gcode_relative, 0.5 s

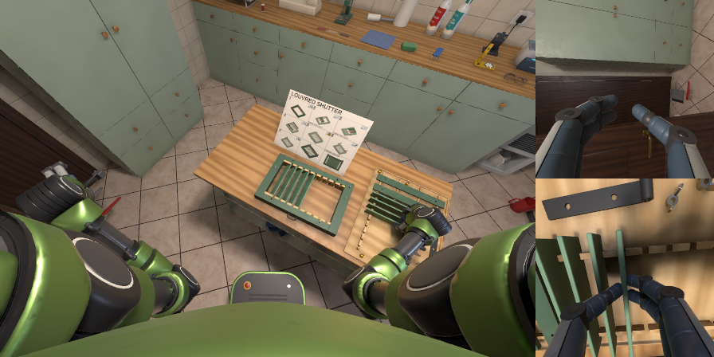R 380 -573 50, 0 0 -100, -87 49 0, 0, tips 0 -9 144, 12 9 146, -12 9 146. L 391 589 422, 64 72 -26, -20 -17 -96, 20, tips 0 19 146, 12 -18 147, -12 -18 147. Base. Camera 98 1 931, 49 1 -87, 2 -100 0

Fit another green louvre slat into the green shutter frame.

T1 G91 G1 X28.9 Y58.7 Z46.5 A-2.3 B-5.2 C16.4 S0.0
T2 G91 G1 X0.1 Y-0.4 Z0.1 A0.0 B0.0 C0.0 S20.0
